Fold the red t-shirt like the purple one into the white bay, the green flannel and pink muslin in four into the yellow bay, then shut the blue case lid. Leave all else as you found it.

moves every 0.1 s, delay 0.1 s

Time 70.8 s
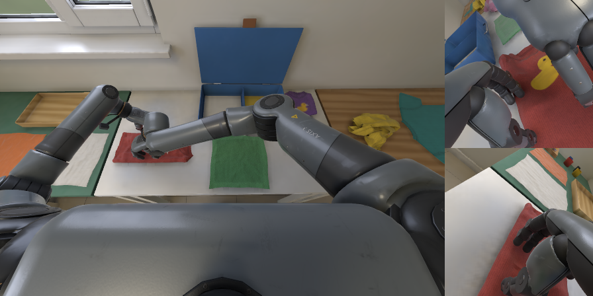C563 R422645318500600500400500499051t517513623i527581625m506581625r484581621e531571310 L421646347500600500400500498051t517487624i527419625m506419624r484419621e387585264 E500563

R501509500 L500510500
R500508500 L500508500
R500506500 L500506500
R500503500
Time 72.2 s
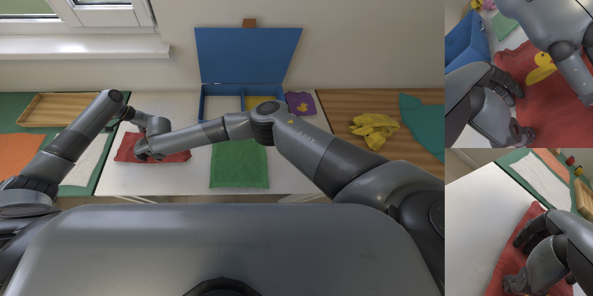C563 R421650318499600500400499498043t517517623i526577625m506576624r485576621e530574308 L421650348501600500400501498043t517482624i526421625m506424624r485424621e388587265 E500563

Rt500504500i500495500m500495500r500495500 Lt500496500i500505500m500504500r500504500
Rt500504500i500495500m500495500r500496500 Lt500495500i500505500m500505500r500504500
Rt500504500m500495500r500496500 Li499505500r500504500
Rt500504500i500495500m500495500r500496500 Lt500495500i499506500m500505500r500504500
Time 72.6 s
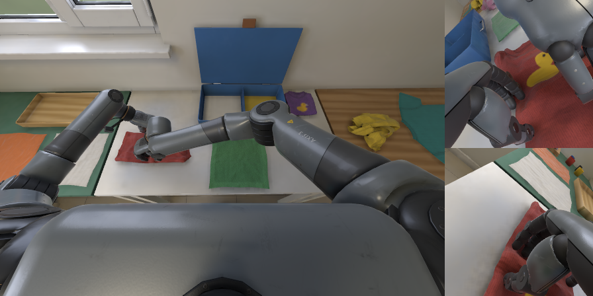C563 R421650318500600500400500498034t516521624i526572625m506571625r485570621e530574308 L421650348501600500400501498035t517479624i526424625m506430624r485429621e388587265 E500563

Rt500505500i500495500m500495500r500496500 Lt500495500m500505500r500504500
Rt500505500i500495500m500495500r500496500 Lt500495500i499506500r500504500
Rt500505500i500495500m500495500r500496500 Lt500495499i499506499m500505500r500504500
Rt501505500i500495500m500495500r500496500 Lt500494499i499507499m500505500r500504500
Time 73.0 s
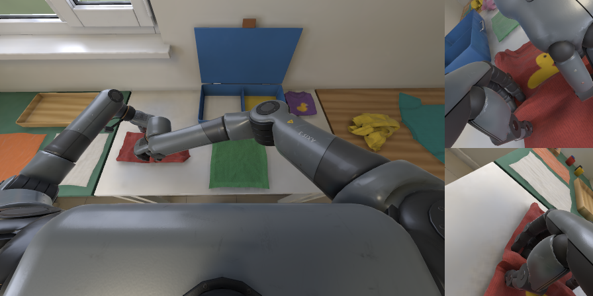C563 R421650318500600500400500498025t516524624i525567625m506565625r486565621e530574308 L421650348501600500400501498026t517474624i526427625m506435624r486434621e388587265 E500563

Rt501505500i500495500m500495500r500496500 Lt500495500m500505500r500504500
Rt500506500i499495500m500495500r500496500 Lm500505500r500504500
Rt500506500i499494500m500495500r500496500 Lt500497500i500504500m500505500r500504500
Rt500506500i499494500m500494500r500495500 Lt500495500m500505500r500504500
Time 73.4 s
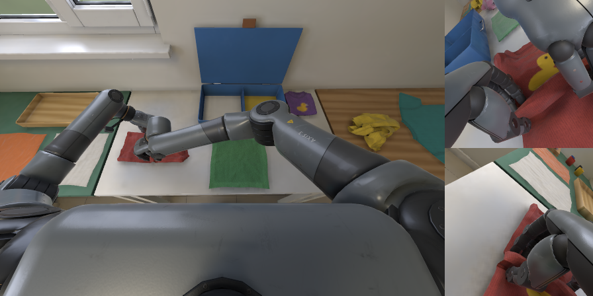C563 R421650318500600500400500498015t517529624i525562625m506560625r486560621e530574308 L421650348501600500400501498015t517469624i525432624m506441625r486439621e388587265 E500563

Rt500507500i499493500m500494500r500495500 Lt500494500i500504500m500505500r500504500
Rt501508499i499493499m500494499r500495500 Li500504500m500505500r500504500
Rt501504499i499492499m500493499r500495500 Lt500493499i500504500m500506499r500504500
R501504501i499492499m500492499r500495500 Lt500492499i500505500m500507499r500504500
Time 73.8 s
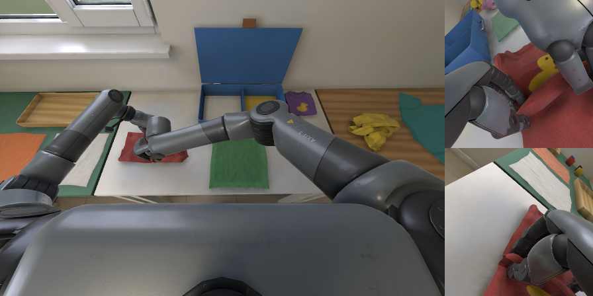C563 R421650318500600500400500498007t516532625i524556626m506555626r487555621e530574308 L421650348501600500400501498009t516466624i525435625m506445625r487444621e388587265 E500563

Rt500505499i499494499m500497499r500494500 Lt500497499i500505500r500504500
Rt501518495i499491496m500495497 Li499506500m500502499r500504500
Rt503530489i499486493m500493495 Li499506500r500505500
Rt505538484i498481491m500489494 Li499507499
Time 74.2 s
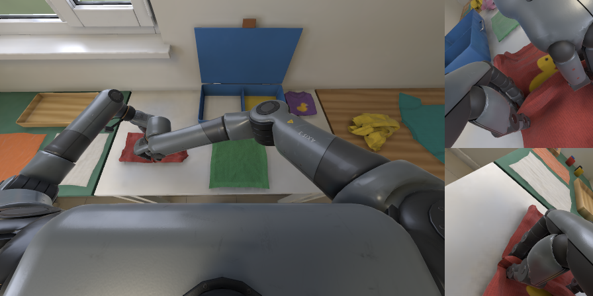C563 R421650318500600500400500498005t516531625i524552626m506553626r487549621e530574308 L421650348501600500400501498006t516466625i525438625m506448626r487448621e388587265 E500563

Lt501490497i500505498m500505498r500501500
Lt503478492i499511495m500508496
Lt504468486i499516493m500511494
Lt505467485i499516493m500512494
hold
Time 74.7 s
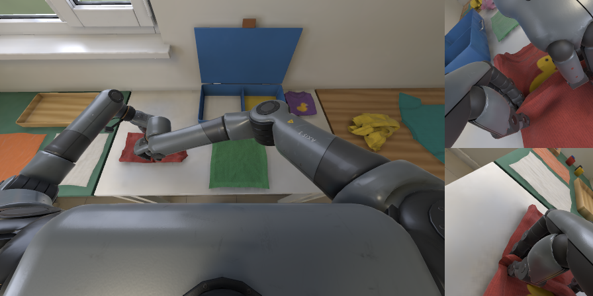C563 R421650318500600500400500498003t516534624i524553625m506553626r487549622e530574308 L421650348500600500400500498002t516463624i524442624m506447626r487451621e388587265 E500563

Lt505468485
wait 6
L498503499
hold
hold
R500503501 L499503500
hold
hold
hold
hold
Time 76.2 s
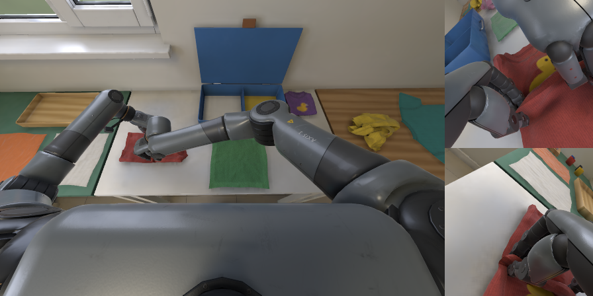C563 R422650318500600500400500498003t516534624i524553626m506553626r487549622e530574308 L421650348500600500400500498002t516463624i524442624m506447626r487451621e388587265 E500563

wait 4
R500498501 L499497500
R500492500 L499491500
R500484500 L499484500
R500478499e504487507 L500478500
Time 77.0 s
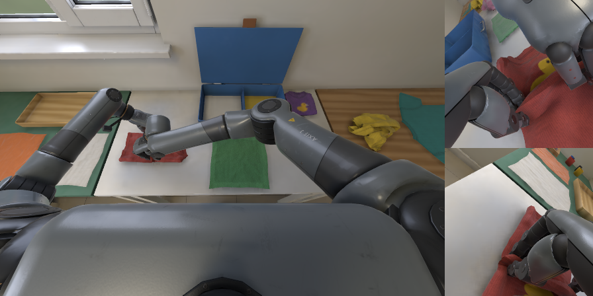C563 R422647318500600500400500498003t516534624i524553626m506553626r487549622e531573308 L421647347500600500400500498002t516463624i524442624m506446626r487451621e387586264 E500563

R501476499 L500476500r500501500
R500475499 L500476500e493488500
R500476500 L500476501
R500477500 L500476501
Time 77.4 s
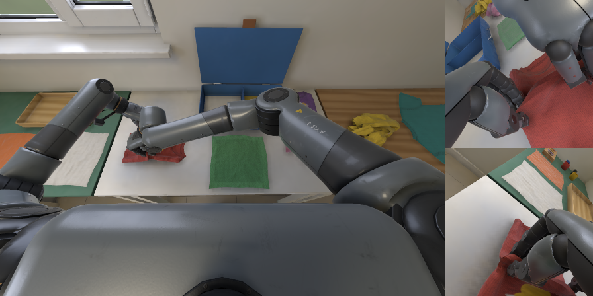C563 R422637318500600500400500498003t516534624i524553626m506553626r487549622e532568312 L421637347500600500400500498002t516463624i524442624m506446626r487452621e384582264 E500563

R500476500 L500476500
R500476500 L501476500
R500476499 L501476501
R501476500 L500476501
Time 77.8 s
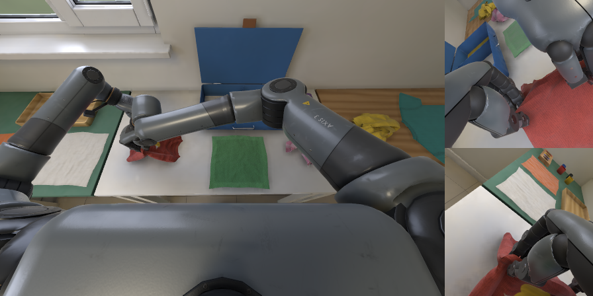C563 R422626318500600500400500498003t516534624i524553626m506553626r487549622e534563314 L421626347500600500400500498002t516463624i524442624m506446626r487452621e382578264 E500563

R501476501 L500475501
R500476500e501485504 L501476500
R500476500 L501476500
R501476500 L501476500
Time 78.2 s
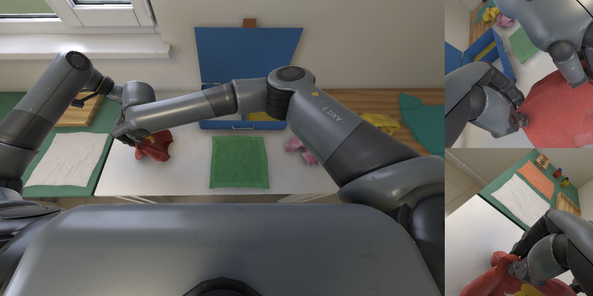C563 R422615318500600500400500498003t516534624i524553626m506553626r487549622e535557315 L421615348500600500400500498002t516463624i524442624m506446626r487452621e381574264 E500563

R501476500 L501476501
R501476501 L501477502
R502477501 L502477502
R504478502 L504477502
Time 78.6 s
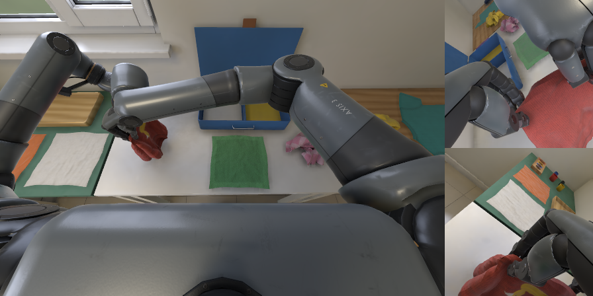C563 R422605318500600500400500498003t516534624i524553626m506553626r487549622e536552317 L422605348500600500400500498002t516463624i524442624m506446626r487452621e380571266 E500563

R506478503 L506477502
R508477503 L508477503
R510477504 L510478504
R510479504 L511479505
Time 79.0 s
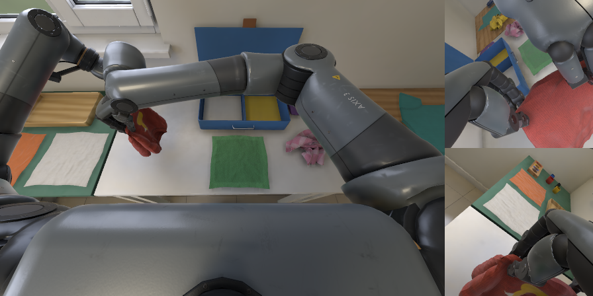C563 R425595320500600500400500498003t516534624i524553626m506553626r487549622e539548318 L424595349500600500400500498002t516463624i524442624m506446626r487452621e380568269 E500563

R509483504 L509483504
R506488502e507492501 L506488503
R503494501e502493501 L503494501
Le499498501
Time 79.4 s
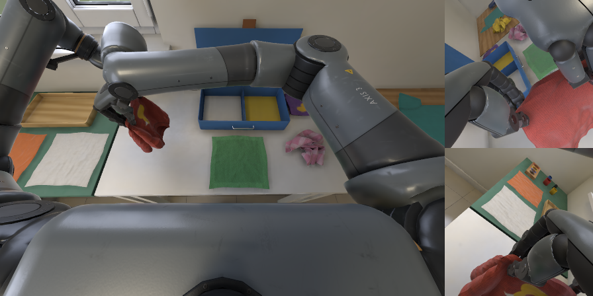C563 R429589321500600500400500498003t516534624i524553626m506553626r487549622e542545319 L428589351500600500400500498002t516463624i524442624m506446626r487452621e381567272 E500563

L500500500
R500499500
hold
hold
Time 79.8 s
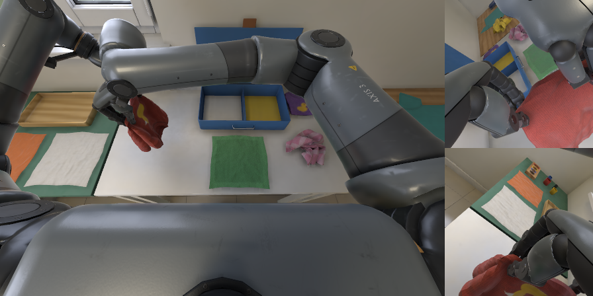C563 R429588321500600500400500498003t516534624i524553626m506553626r487549622e543543319 L428588351500600500400500498002t516463624i524442624m506446626r487452621e381565273 E500563

hold
hold
hold
hold
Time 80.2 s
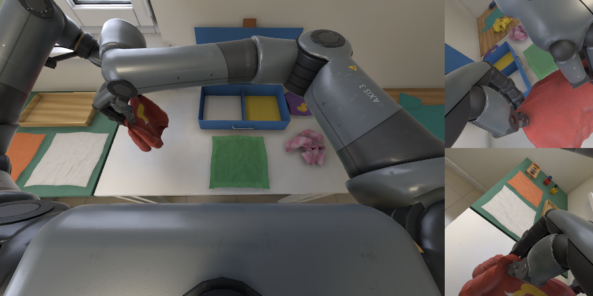C563 R429588321500600500400500498003t516534624i524553626m506553626r487549622e543543319 L428588351500600500400500498002t516463624i524442624m506446626r487452621e381565273 E500563

hold
hold
hold
hold
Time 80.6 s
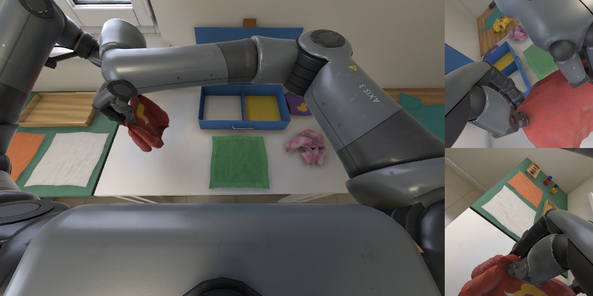C563 R429588321500600500400500498003t516534624i524553626m506553626r487549622e543543319 L428588351500600500400500498002t516463624i524442624m506446626r487452621e381565273 E500563

hold
hold
hold
hold
